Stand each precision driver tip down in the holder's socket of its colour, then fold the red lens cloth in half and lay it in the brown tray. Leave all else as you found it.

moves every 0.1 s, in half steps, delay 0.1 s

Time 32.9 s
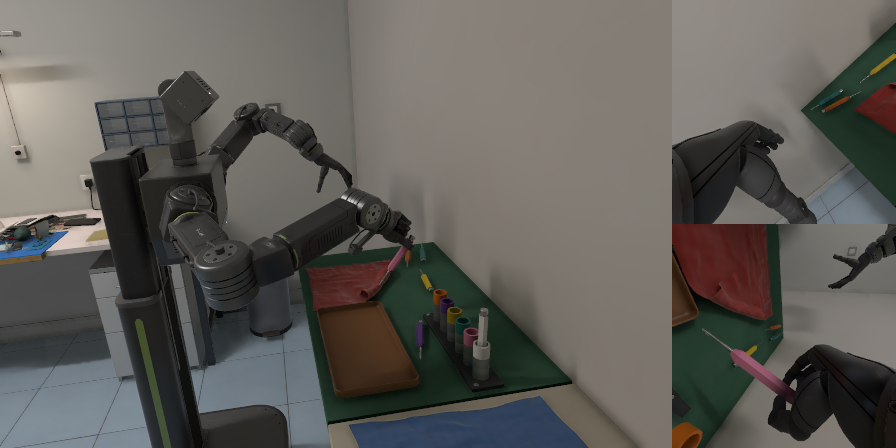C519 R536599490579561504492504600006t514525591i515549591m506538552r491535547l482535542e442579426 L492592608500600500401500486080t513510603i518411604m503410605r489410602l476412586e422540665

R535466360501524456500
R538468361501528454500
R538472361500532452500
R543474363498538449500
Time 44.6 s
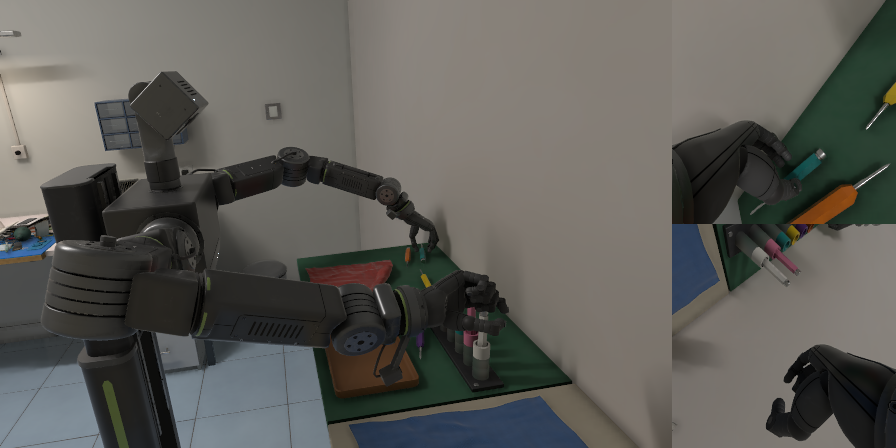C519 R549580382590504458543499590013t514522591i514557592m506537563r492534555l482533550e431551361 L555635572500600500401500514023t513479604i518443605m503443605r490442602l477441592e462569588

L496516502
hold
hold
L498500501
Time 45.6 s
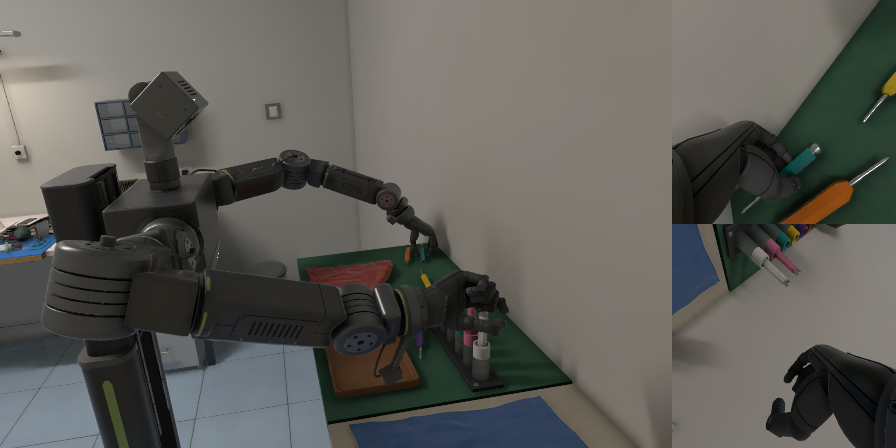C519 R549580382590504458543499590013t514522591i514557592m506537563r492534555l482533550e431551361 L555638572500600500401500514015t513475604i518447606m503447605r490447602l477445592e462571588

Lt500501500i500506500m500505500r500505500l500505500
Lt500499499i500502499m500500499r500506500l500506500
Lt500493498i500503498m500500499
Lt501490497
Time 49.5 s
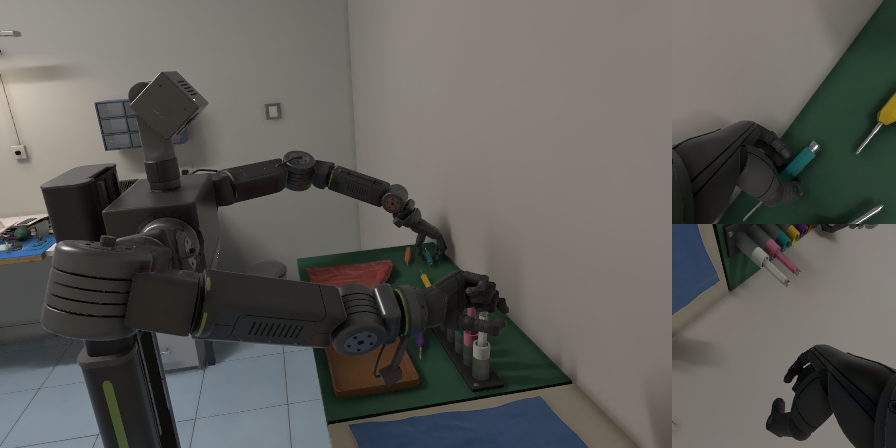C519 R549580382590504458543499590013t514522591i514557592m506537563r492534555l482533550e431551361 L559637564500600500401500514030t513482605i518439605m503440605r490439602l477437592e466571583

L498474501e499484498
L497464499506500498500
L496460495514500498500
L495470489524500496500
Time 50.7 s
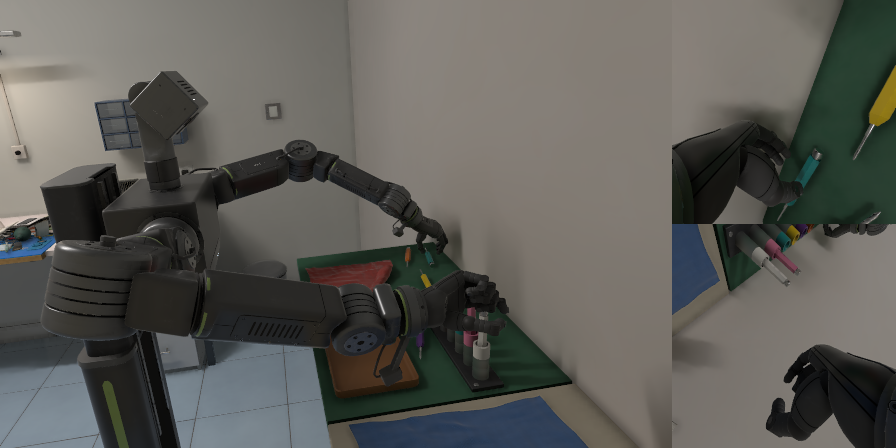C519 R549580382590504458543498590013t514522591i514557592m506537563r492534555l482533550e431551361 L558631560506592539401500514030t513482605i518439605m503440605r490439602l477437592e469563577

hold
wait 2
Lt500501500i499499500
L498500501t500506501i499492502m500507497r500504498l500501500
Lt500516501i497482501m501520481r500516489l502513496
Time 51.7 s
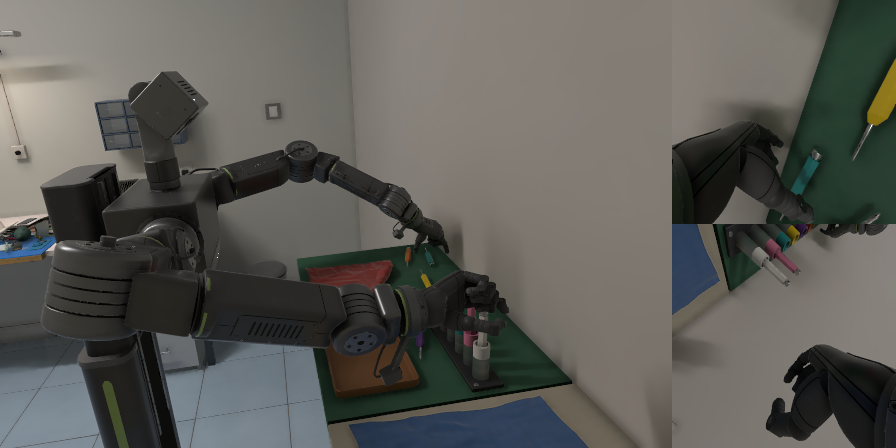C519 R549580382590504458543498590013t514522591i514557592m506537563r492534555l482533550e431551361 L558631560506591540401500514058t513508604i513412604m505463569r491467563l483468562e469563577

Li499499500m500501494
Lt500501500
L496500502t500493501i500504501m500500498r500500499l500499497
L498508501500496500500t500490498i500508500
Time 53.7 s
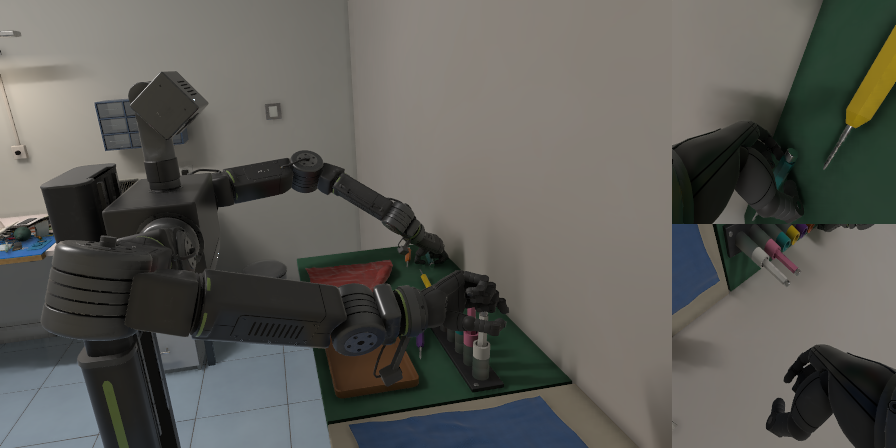C519 R549580382590504458543499590013t514522591i514557592m506537563r492534555l482533550e431551361 L559641560502591541400500505014t513483590i515448590m505463558r492466553l483467548e472570573

Lt501495499i501505499m500500497r500500498l500500498
Lt500496500i500504500r500500498l500500498
Lt500498501i499500503m500500506r500500504l500500504
Lt500500501i499498502l500500504
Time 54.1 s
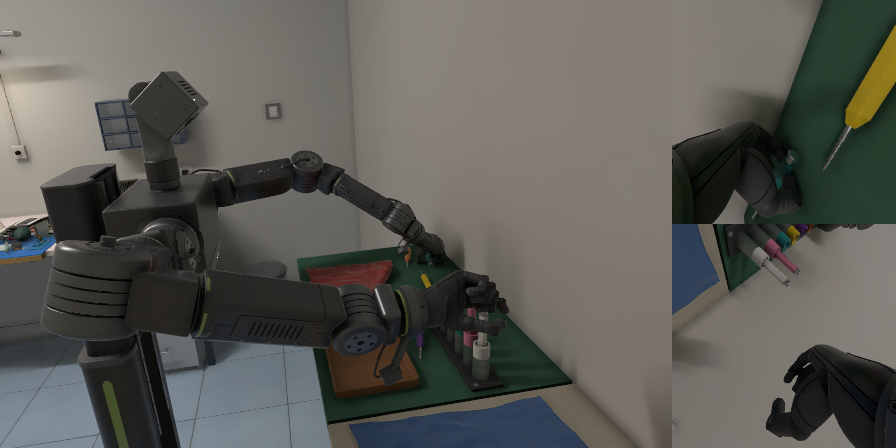C519 R548580382590504458543498590013t514522591i514557592m506537563r492534555l482533550e431551361 L559641559502591541400500505008t514478590i516452590m505464557r492467551l482467546e472570573

Lt500498500i500501500m500500504r500499503l500500502
Lt501495498i501503498m500500498r500500498l500500498
hold
Lt501495499i501506498m500500497r500500498
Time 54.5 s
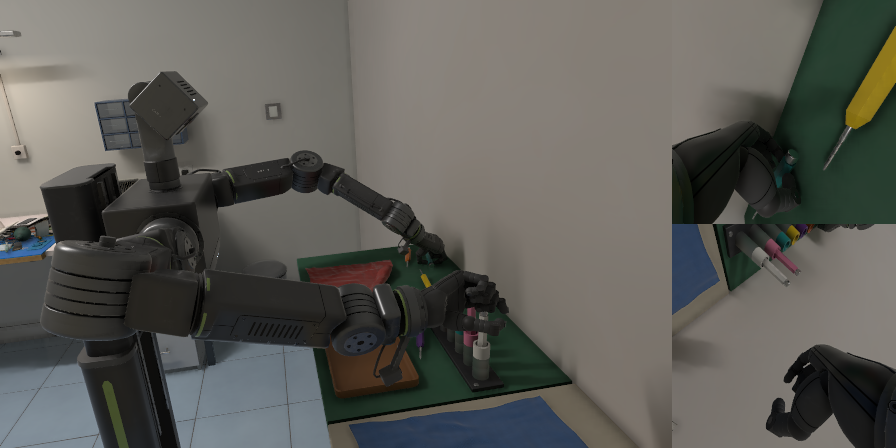C519 R549580382590504458543498590013t514522591i514557592m506537563r492534555l482533550e431551361 L559641559502591541400500505005t514476590i516451590m505464559r492467553l482467547e472570573

Lm500500497r500500498l501499498
L498496501r500500498
L497480497497498499500m500500497r500500498l501499498
L496458486495498498500e496474502
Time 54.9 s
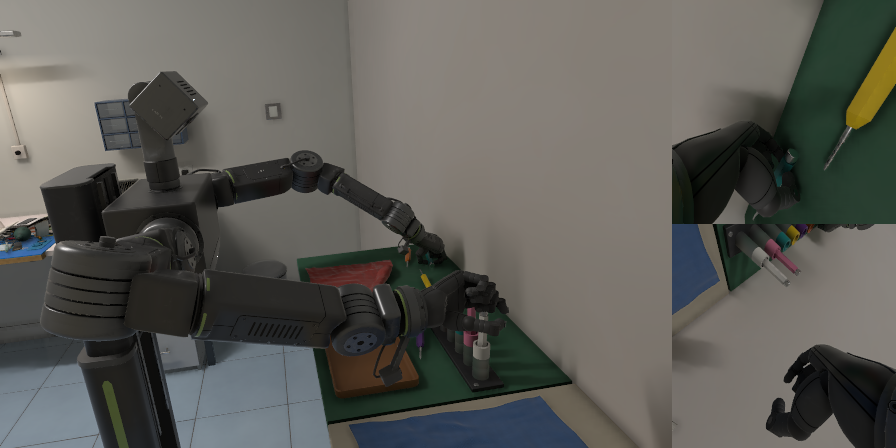C519 R549580382590504458543498590013t514522591i514557592m506537563r492534555l482533550e431551361 L559641559502591541400500505005t515475591i516452591m505464556r492467551l483466545e472569573

L494430464484494494500i501506497m500500498r500500498l500500498e493460505
L490412439475490491500e492456506
L486404415462486487500t499496497m500499498r499499498e494456502
L485404396455484486500
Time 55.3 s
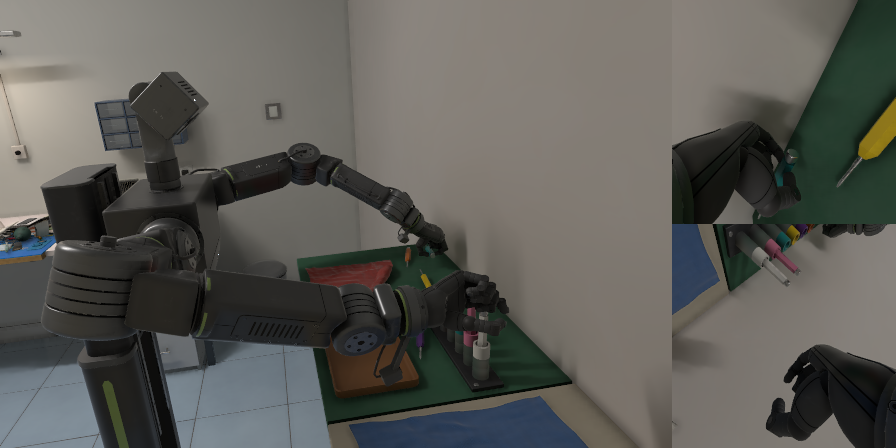C519 R548580382590504458543498590013t514522591i514557592m506537563r492534555l482533550e431551361 L558628551505595530400505500005t515476591i516452591m505463554r492466548l482466544e471562575

L483410386453482485500
L483416379450480484500
L481422376450480484500r500499499l500499499e504478483
L482426373450480484500e508482477
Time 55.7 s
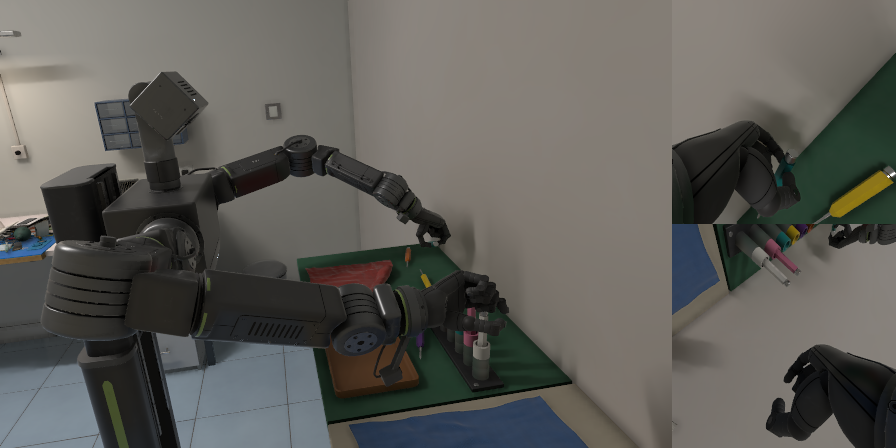C519 R549580382590504458543498590013t514522591i514557592m506537563r492534555l482533550e431551361 L556615530512599504402512487005t514475591i516452591m505463553r491466548l482466543e470558574

L481432369450480484500e513486469
L482436367447480483500e514490466
L482440367447480483500
L484440366445480482500
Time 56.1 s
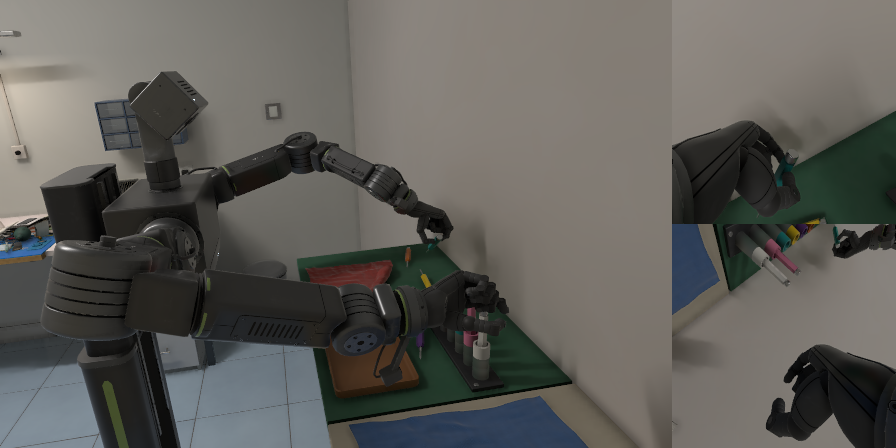C519 R549580382590504457543498590013t514522591i514557592m506537563r492534555l482533550e431551361 L554604508522595478405515472005t514475591i516452591m505463553r492465547l482465543e472555568

L483444364445480482500
L483448364444480480500e527518439
L484454362442478481500e527522430
L486458361440478480500e527524419
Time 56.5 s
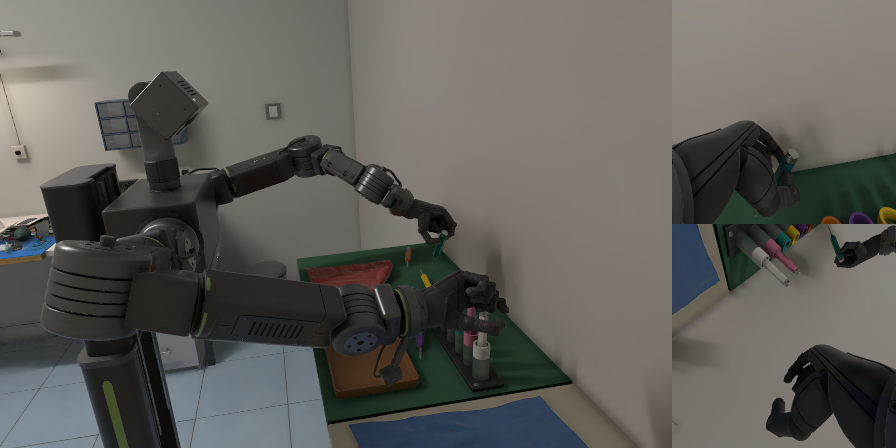C519 R549580382590504457543498590013t514522591i514557592m506537563r492534555l482533550e431551361 L552595484535582454411514456005t514475591i516452591m505463553r492465547l482465543e476557559

L489464358437476478500e527536409
L494472360437476478500e524544397
L498484369437476478500
L503498386444480480500e514574399
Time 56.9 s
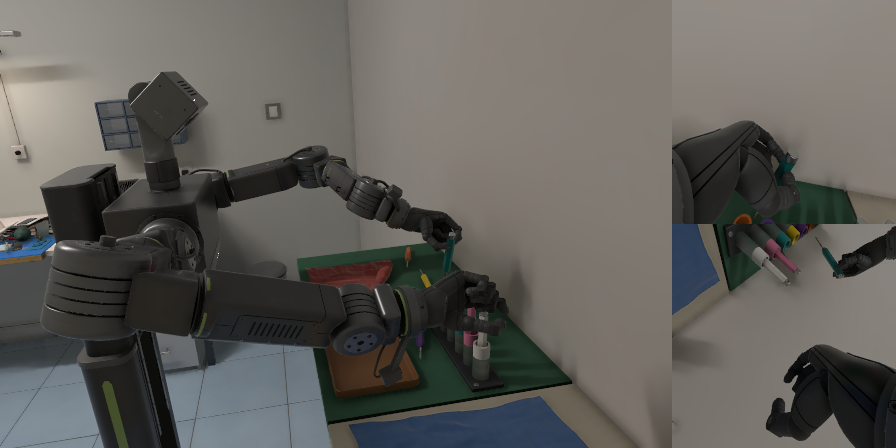C519 R548580382590504457543498590013t514522591i514557592m506537563r492534555l482533550e431551361 L552589461551558436419506441005t514475591i516452591m505463553r492465547l482465543e480564544

L509512416459484485500e508580419
Re504506498 L512520445475490491500e501574439
L509518475487494495500
hold
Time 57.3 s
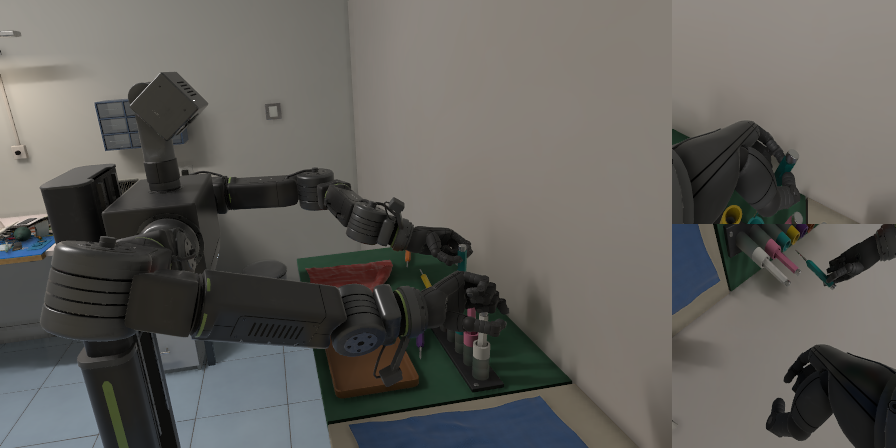C519 R549580382590504457543498590013t514522591i514557592m506537563r492534555l482533550e431551361 L554591449559542431424499435005t514475591i516452591m505463553r492465547l482465543e481575533

hold
hold
L496498502
hold
L498508501498500501500
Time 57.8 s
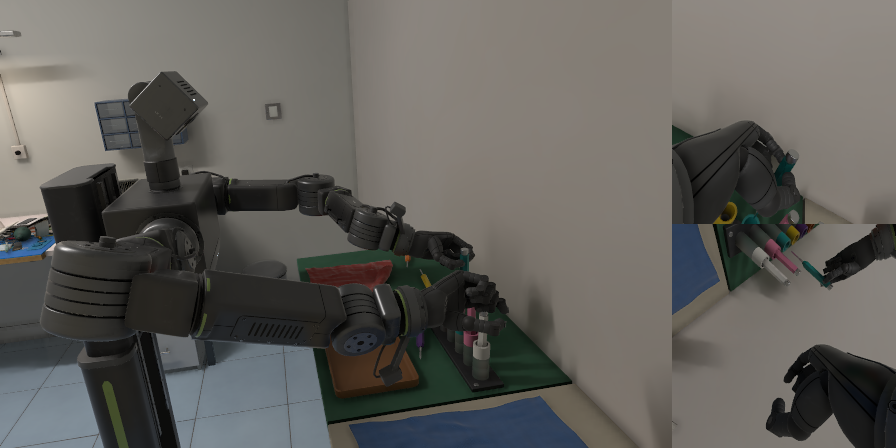C519 R548580382590504458543499590013t514522591i514557592m506537563r492534555l482533550e431551361 L554592449559541431424499435005t514475591i516452591m505463553r492465547l482465543e481576533

L498520501
L497536499
L497548499501500502500e496542491
L498558501e494552492
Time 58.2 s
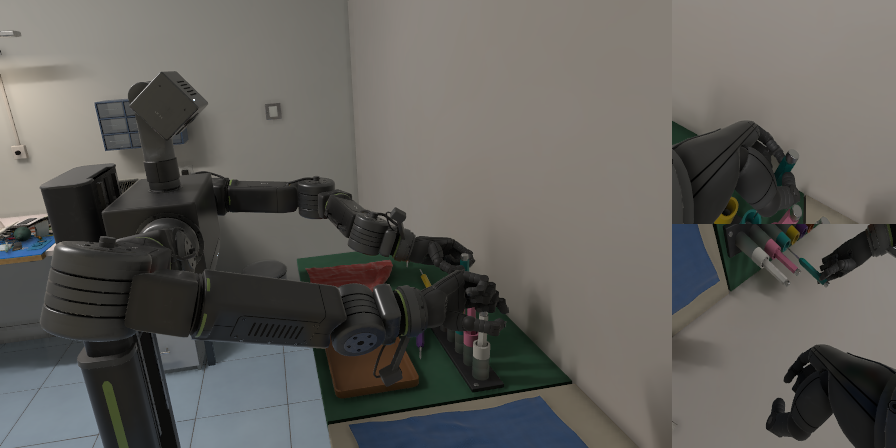C519 R548580382590504458543498590013t514522591i514557592m506537563r492534555l482533550e431551361 L554597448559541430424499435005t514475591i516452591m505463553r492465547l482465543e481579532

L499560503t498497497r500499500
L497556503
L496548502e491548493
L496540502e490546491
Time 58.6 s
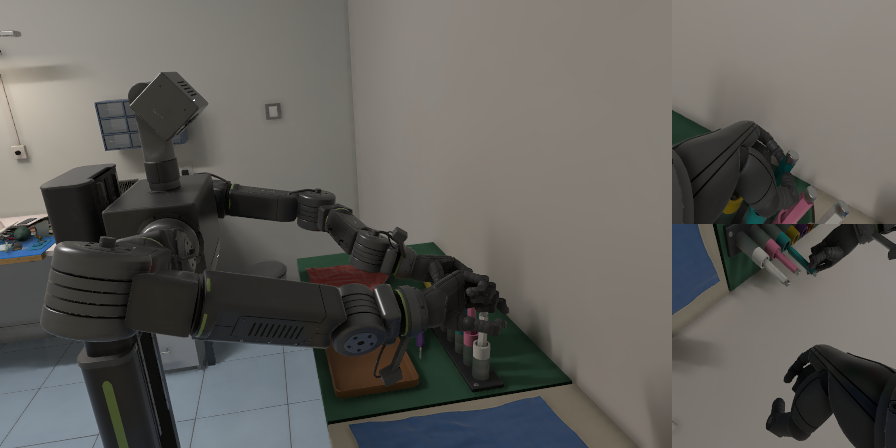C519 R549580382590504458543498590013t514522591i514557592m506537563r492534555l482533550e431551361 L554606448559541431424498435005t513475590i516452591m505463553r492464547l482465543e480587531

L496536502e491538493
L497526503
hold
hold
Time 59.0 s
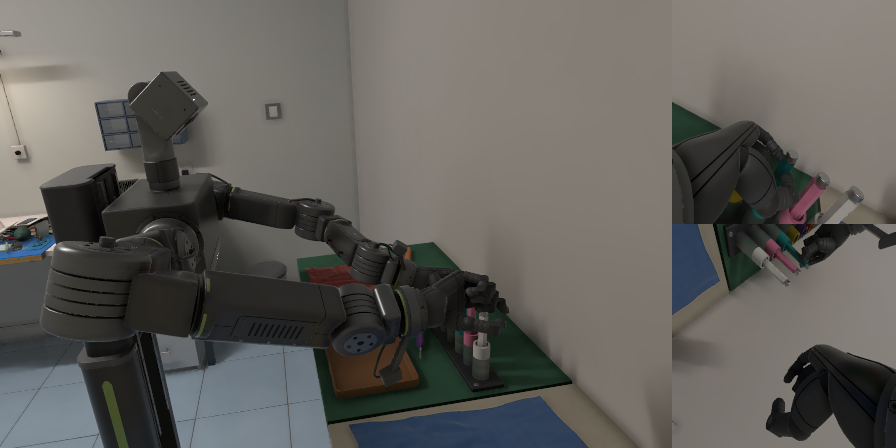C519 R548580382590504458543498590013t514522591i514557592m506537563r492534555l482533550e431551361 L554611448559541431424498435005t513475590i515452591m505463553r492464547l482465543e478592531

hold
L498498501
hold
hold
L499500503t500498499i501504498
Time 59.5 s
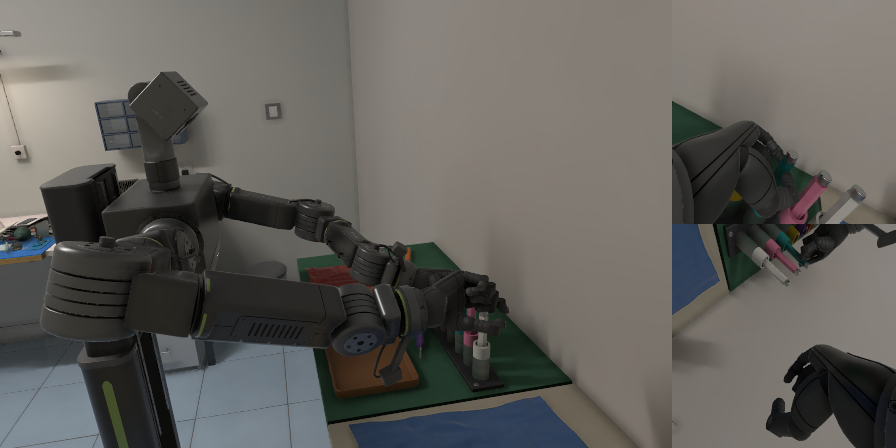C519 R548580382590504458543498590013t514522591i514557592m506537563r492534555l482533550e431551361 L554611448559541431424498435005t513475590i515452591m505463553r492464547l482465543e478592531

L499502503t500499500i500501500
Lt500501500i500499500
Lt500502500i500499500
Lt499503499i500499499
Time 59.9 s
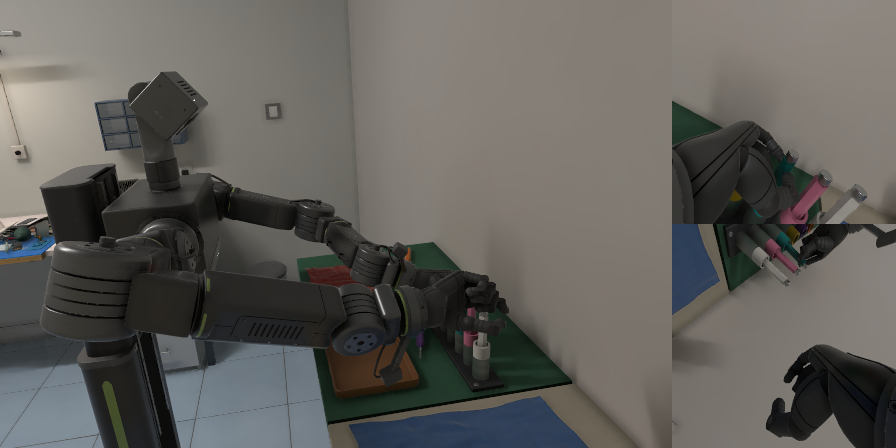C519 R549580382590504458543498590013t514522591i514557592m506537563r492534555l482533550e431551361 L554612448559541431424498435007t514476591i515450591m505463553r492464547l482465543e478592531

L496498502t499503500i500498500
Lt499504499i499496499
Lt500502500i499494500m500501502r500500501l500500501
Lt501499500m500500505r500501504l500502504
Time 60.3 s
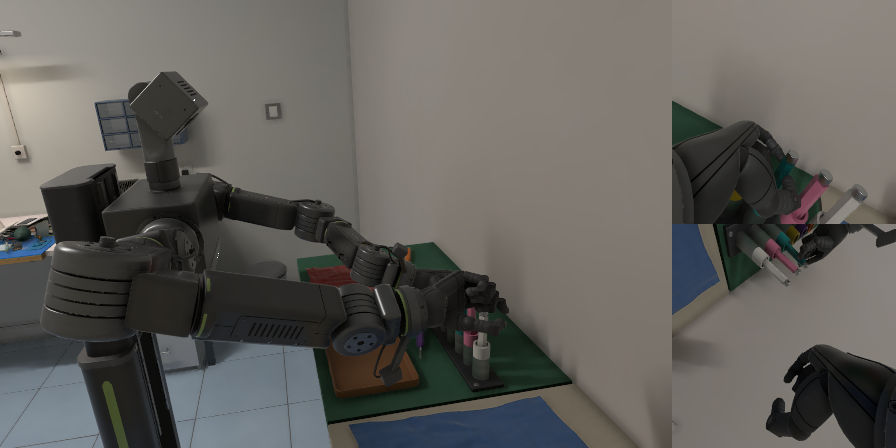C519 R548580382590504458543498590013t514522591i514557592m506537563r492534555l482533550e431551361 L554612448559541431424498435012t513480590i515447591m505463553r492464547l482465543e478593531

Li499497501m500501506r500501503l500501504
Lt501498500m500501506r500501505
L497498503m500500505l501501502
Lr500500503l501501503
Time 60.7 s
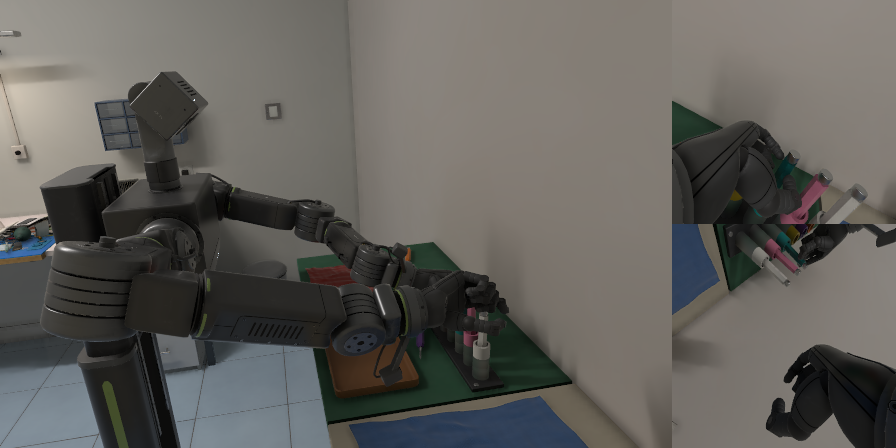C519 R549580382590504458543498590013t514522591i514557592m506537563r492534555l482533550e431551361 L554612448559541431424498435012t514479591i514443591m505464560r492465552l482466547e478593531

Lr500500502
hold
Lr500500501l500500501
Lr500501501
L492492508t500506500i500494500
L482482520t499509501i499491500
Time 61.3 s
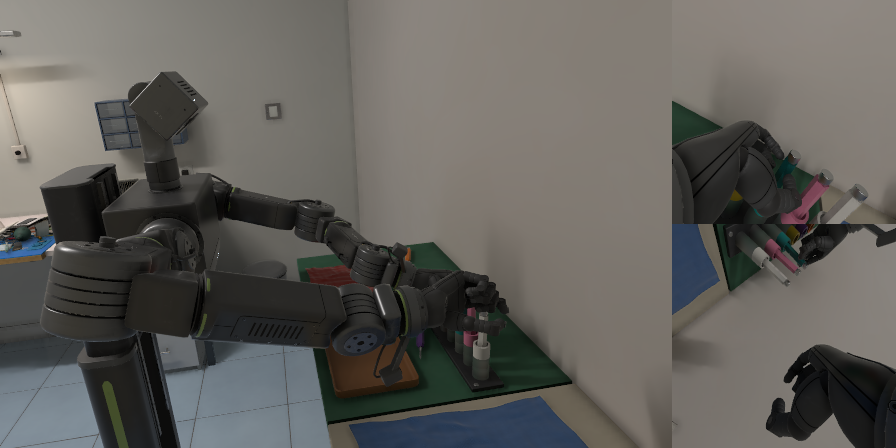C519 R549580382590504458543498590013t514522591i514557592m506537563r492534555l482533550e431551361 L554612448559541431424498435012t514478590i514443591m505463562r492466555l482467550e478593531

L473470544505502502500t499508500
L466456575518506506500e508466581
L467454598533512512500e507440601
L474462610551520520500
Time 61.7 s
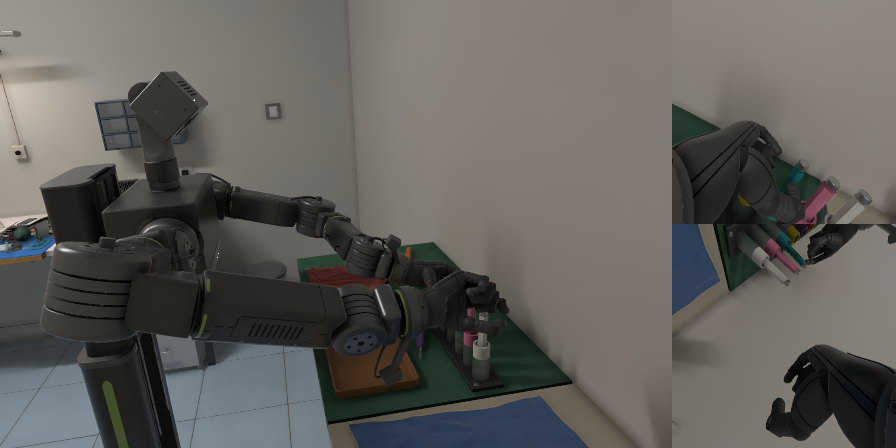C519 R549580382590504458542498591013t514522591i514557592m506537563r492534555l482533550e431551361 L550607456557546432423500436025t513487591i513435592m505463562r492466555l482467550e479588543

L484478613564524523500
L494492611570526527500
L499504608572526528500e492428560
Re502504499 L503514607572526528500e491434545
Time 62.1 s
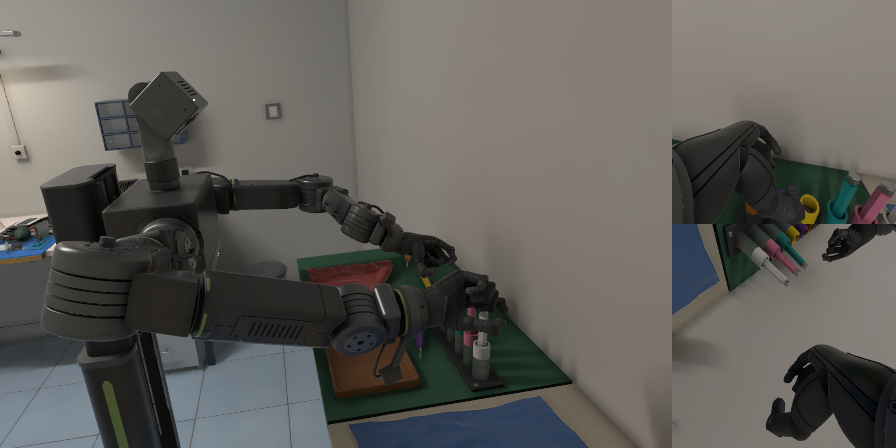C519 R548580382590504458542499591013t514522591i514557592m506537563r492534555l482533550e431551361 L548605474542573446415510448026t513487591i513434592m505463562r492466555l482467550e479576556

L505524606571526529500e489442535
L507532605571526529500e490452524
L506538604571526529500e494460511
L507544601572526527500e498456496
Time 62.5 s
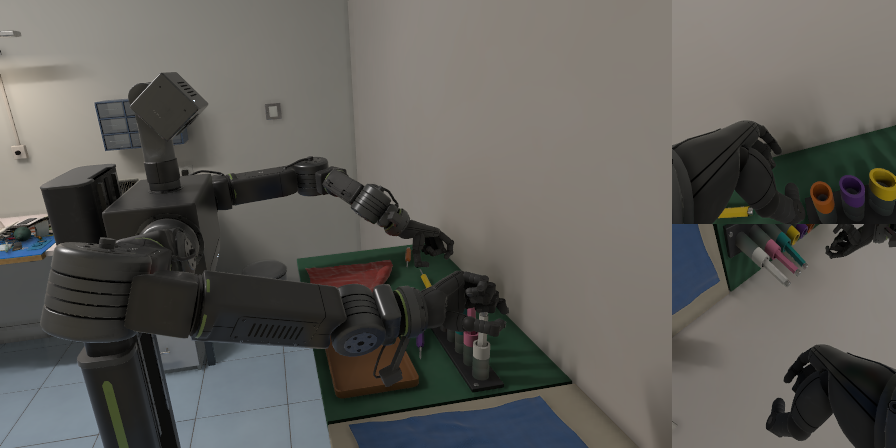C519 R549580382590504458543498590013t514522591i514557592m506537563r492534555l482533550e431551361 L548610492523594475407513466026t513487591i513434592m505463562r492466555l482467550e477568561

L507552601572526527500e499464492
L508562598572526527500e502478484
L507570595569524526500
L505578586565524525500
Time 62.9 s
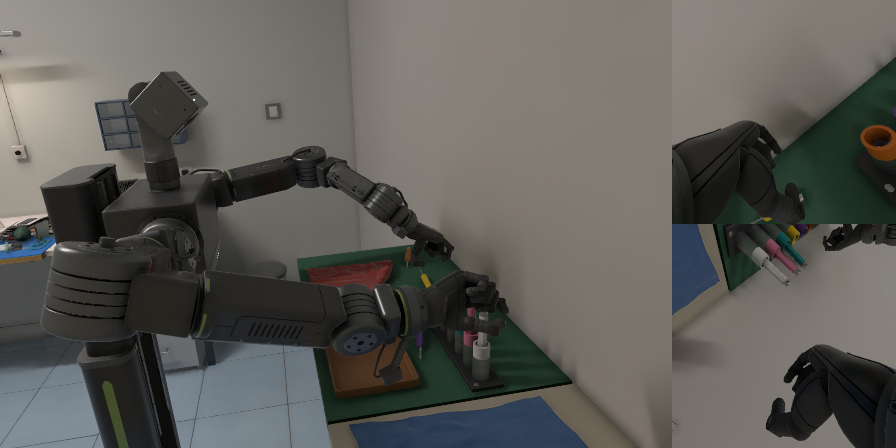C519 R548580382590504458543498590013t514522591i514557592m506537563r492534555l482533550e431551361 L549620509507599513402509485026t513487591i513434592m505463562r492466555l482467550e477563560

L502578568551518520500
L500568548534512514500
L498550527518506506500
L497530514
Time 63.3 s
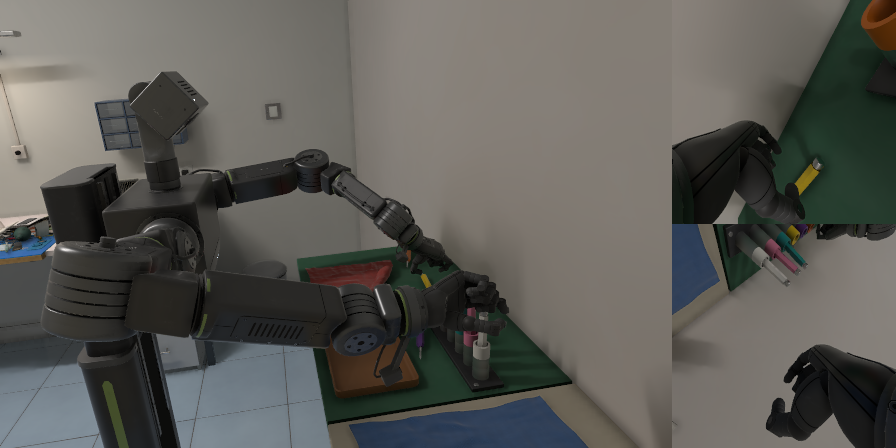C519 R549580382590504458543499590013t514522591i514557592m506537563r492534555l482533550e431551361 L550632521499592539400500496026t513487591i513434592m505463562r492466555l482467550e478568557

hold
hold
hold
L498498501500500500500
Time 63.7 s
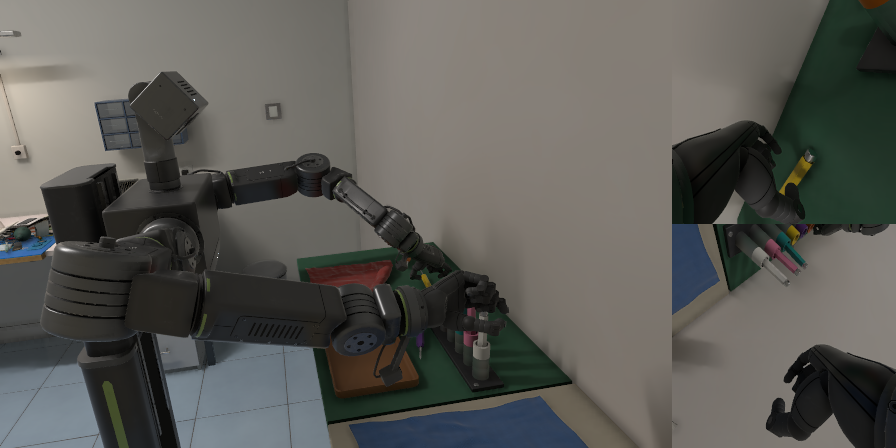C519 R549580382590504458543498590013t514522591i514557592m506537563r492534555l482533550e431551361 L550634522499591540400500497026t513487591i513434592m505463562r492466555l482467550e478569557

hold
L498500501t500497500i500503500
L498512501t501495500i501505500
L497526499
L497536499i501505500
L499536498i500505500
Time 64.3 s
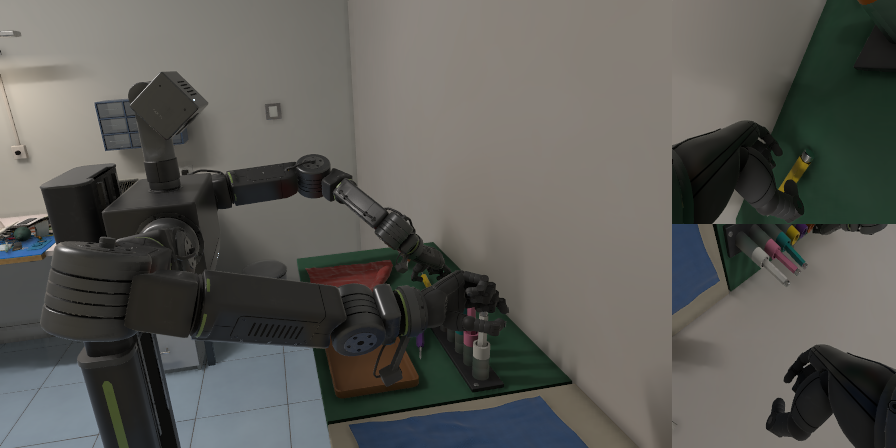C519 R548580382590504458543498590013t514522591i514557592m506537563r492534555l482533550e431551361 L550637521499591540400500497019t514483591i514439592m505463562r492466555l482467550e479571556

L498528501t500499500i500505500
L498514501t500497500i500505500
Lt501496500i501505500
Lt501496500i501505500
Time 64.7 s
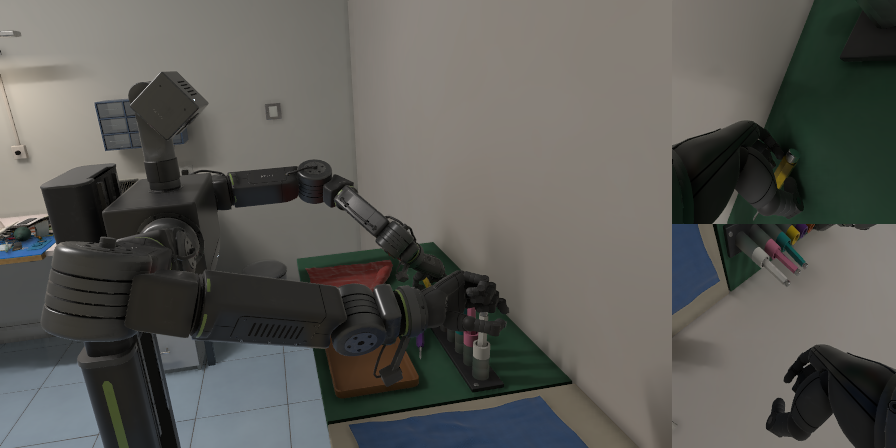C519 R549580382590504458543498590013t514522591i514557592m506537563r492534555l482533550e431551361 L550641521499591540400500497014t514481591i514444592m505463562r492466555l482467550e479573556

Lt501496500i501505500
Lt500497500i500505500
Lt500497500i500505500
Lt500497500i501505500
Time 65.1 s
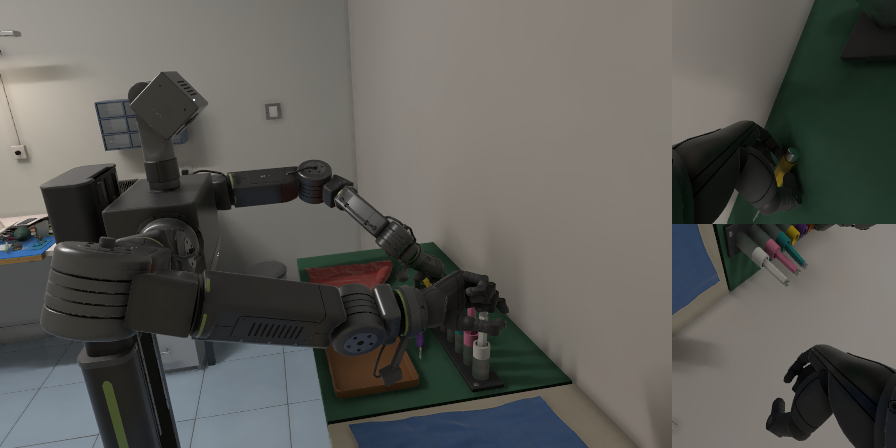C519 R548580382590504458543498590013t514522591i514557592m506537563r492534555l482533550e431551361 L550641521499591540400501497008t515476591i515448592m505463562r492466555l482467550e479573556

Lt500501500i500501500
Lt500498498i501503498m500500499r500500499
Lt500495497i501506497m500500497r500500497l500500498
Ll501500498
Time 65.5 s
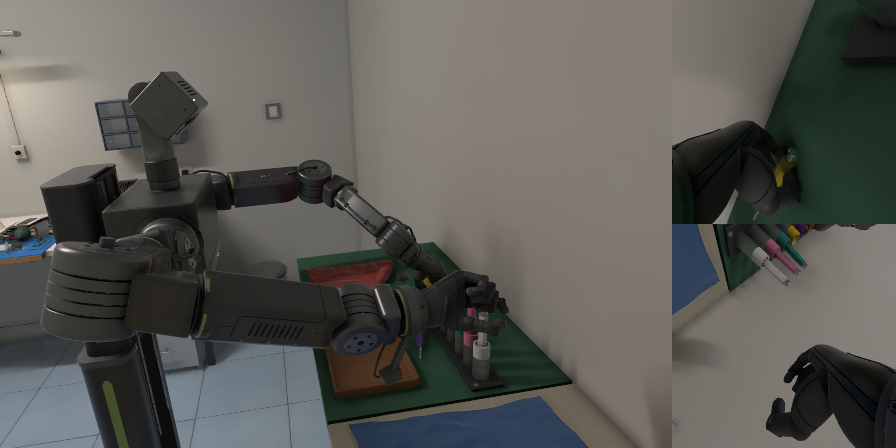C519 R549580382590504458543498590013t514522591i514557592m506537563r492534555l482533550e431551361 L550641521499592540400501497007t514476590i515449591m505463562r492466555l482467550e479573556

Lt501495498i501506498m500500497
Lm500500497r500500498l501499498
Lr500500498l500500498
Li501506498m500500497r500500498l500500498
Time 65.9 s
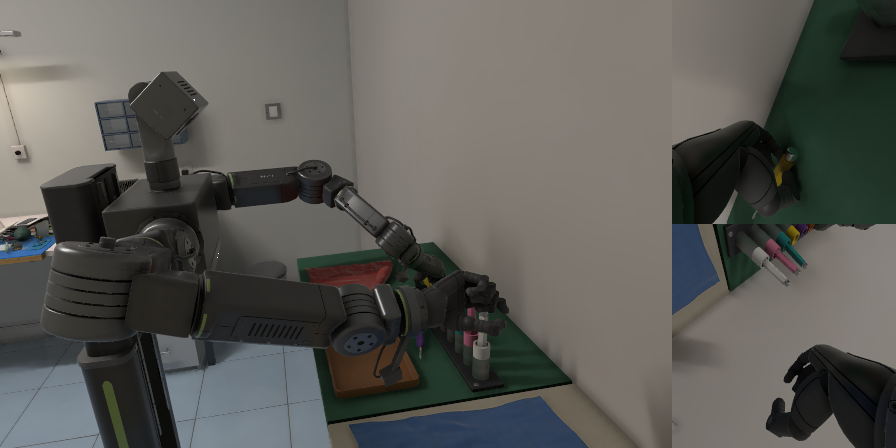C519 R548580382590504458543498590013t514522591i514557592m506537563r492534555l482533550e431551361 L550641521499591540400500497005t515474590i515450591m505463558r492466552l483467547e479573556

Lr500500498l500500498
hold
Lm500500498r500500498l500499498
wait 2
L497482499t500495498m500499499r499499499l500499499e500486496
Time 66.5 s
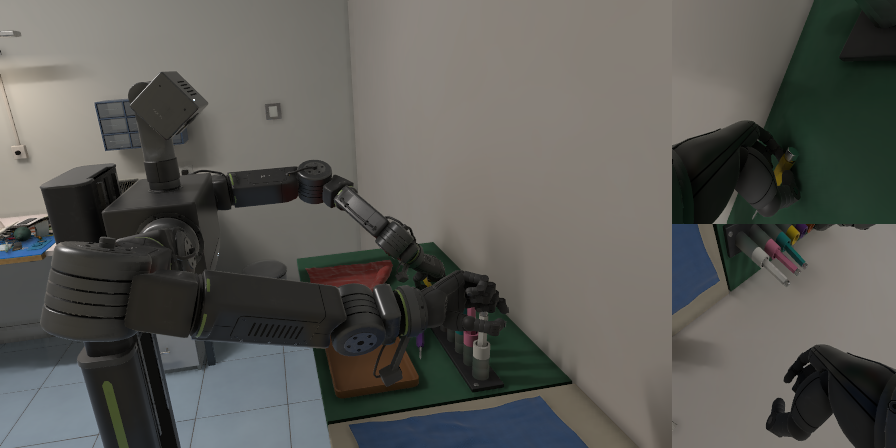C519 R548580382590504458543498590013t514522591i514557592m506537563r492534555l482533550e431551361 L550641521499592540400500497005t515474590i516450591m505463554r492467549l482466544e479573556

L498462494497498499500e499474498
L497430482487496495500t500496499i500505499m500499499
L494406466472490490500t500498499i500503499r500499500
L493388447456484483500i500502499m500501502r500499501l500500501
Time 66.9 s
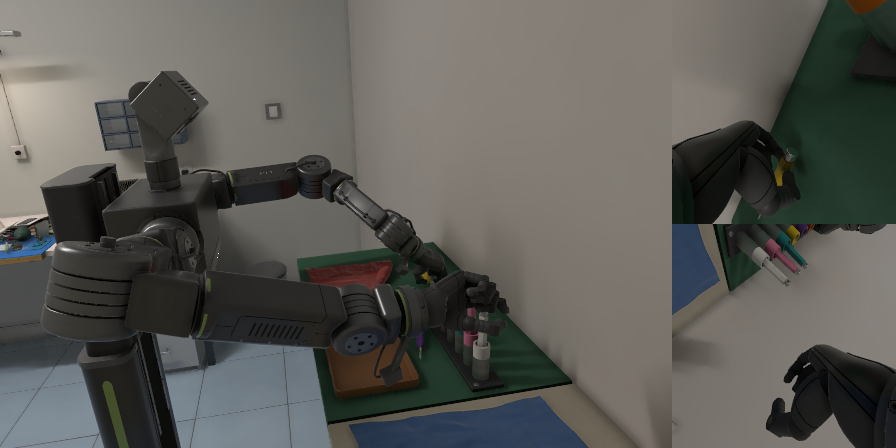C519 R549580382590504458543499590013t514522591i514557592m506537563r492534555l482533550e431551360 L550633518500594535400502494006t515475591i515451592m505462553r491466548l482465543e478568557

L491380432443480478500t500498499m500501503e488460524
L489384422436478477500i501503499r500500502l500501502e491468519
L489392416433476474500t500497498i501504498r500500501e493478514
L489400410431476474500t500496498l501500500e496486506
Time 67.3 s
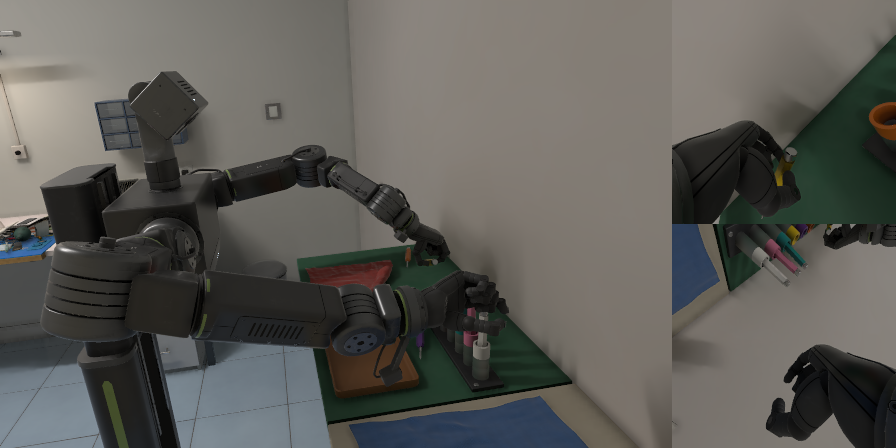C519 R548580382590504458543498590013t514522591i514557592m506537563r492534555l482533550e431551361 L549614505510599503403511480005t515475591i516450592m505463556r492465550l482466545e477562561

L489408410431476474500t500495498i500505498m500500499r500499498e501496497
L488418408431476474500m500500498l500499498e503504492
L490424409430476473500i501505498e506510484
L492434408430476473500t500493497i501506497m500499498r500499499
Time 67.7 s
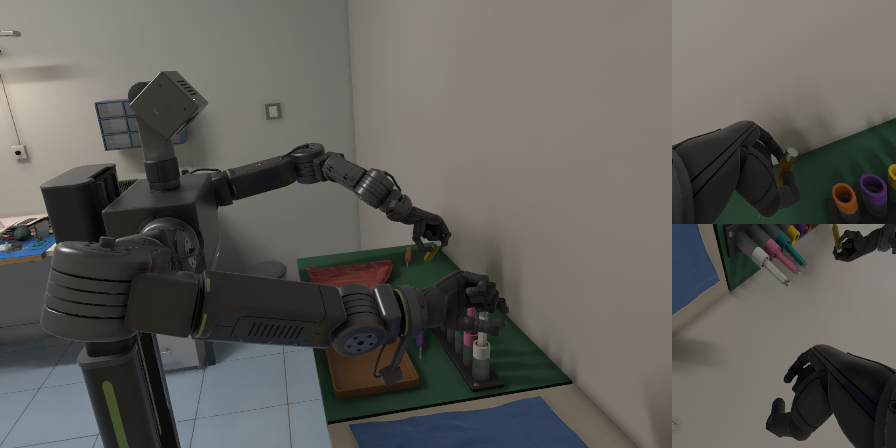C519 R549580382590504458543498590013t514522591i514557592m506537563r492534555l482533550e431551360 L548600489527591468409514462005t515475591i515451591m505463554r492464548l482465543e477562560

L494440407430476473500
L497450408430476473500
L500462411430476473500
Re502502499 L505478413431476474500e515554442
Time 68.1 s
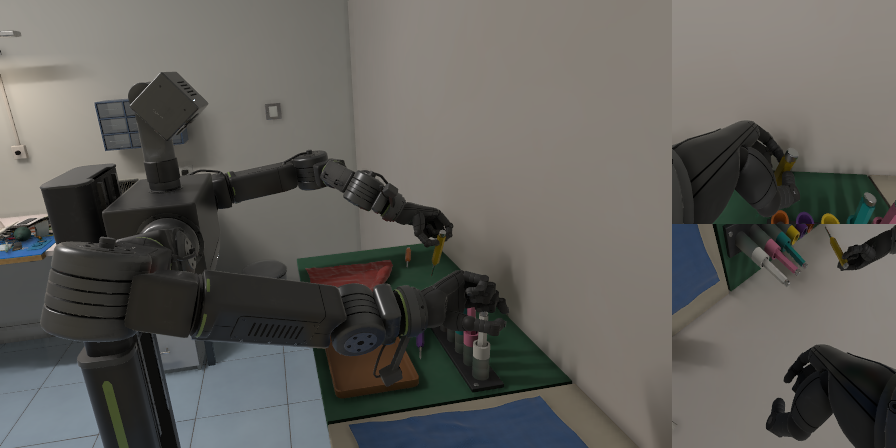C519 R548580382590504457543498590013t514522591i514557592m506537563r492534555l482533550e431551361 L549591472545568442417509445005t514474590i515451591m505462553r492464547l482465543e479567554

L510492420436478477500
L514510436451484481500
L515520453469488487500
L509518475
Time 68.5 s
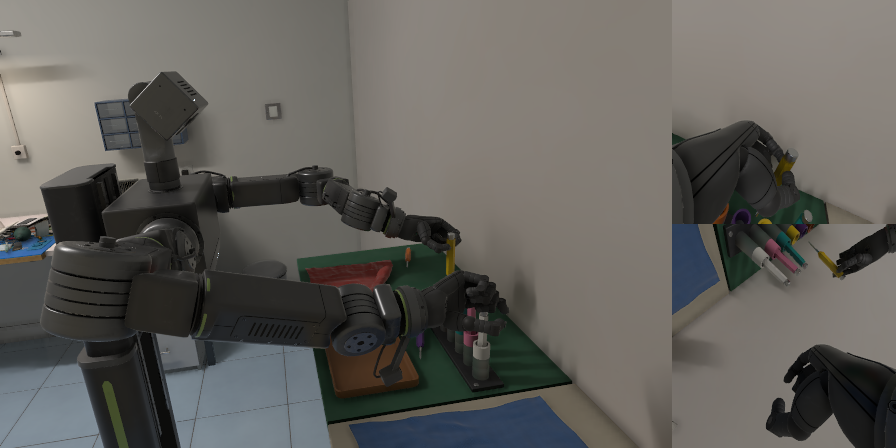C519 R549580382590504457543498590013t514522591i514557592m506537563r492534555l482533550e431551361 L552590460558544431423500436005t514474590i515451591m505462553r492464547l482465543e481576545

Lt501494498i501505499r500500499
Lt501496499i501503500r500501500
L498500501t501497499i500503500m500501502r500501501l501500501
Li500503499m500501503r500501502l501501502
